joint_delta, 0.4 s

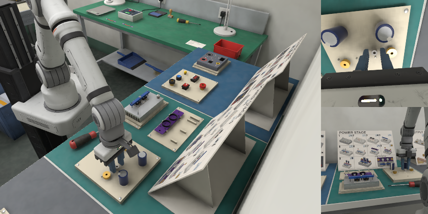R joints 29 26 107 0 48 -15, 502 -244 39, -1 0 -100, -24 -97 0, 26. Torso joints 418. Camera 790 -610 671, -28 71 -65, 92 39 3

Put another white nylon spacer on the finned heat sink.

R500502503500495500500
